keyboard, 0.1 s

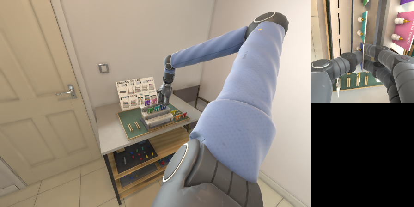R 63 474 853, -11 97 19, -45 -22 86, 0, tips 0 -9 176, 15 9 177, -15 9 177. Base. Head -62 28. Camera 653, 0 48 88, 100 0 0

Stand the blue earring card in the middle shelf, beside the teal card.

> d3 f1 w1 j2
